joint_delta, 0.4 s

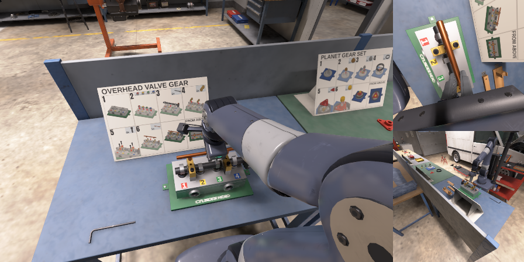R joints -5 -1 115 -2 49 -84, 383 22 179, 29 0 -96, 96 0 29, 11. Torso joints 499. Base. Head -11 46. Camera 19 138 666, 68 -14 -72, -20 -98 0

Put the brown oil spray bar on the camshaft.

R505516513503476494489 B500500500
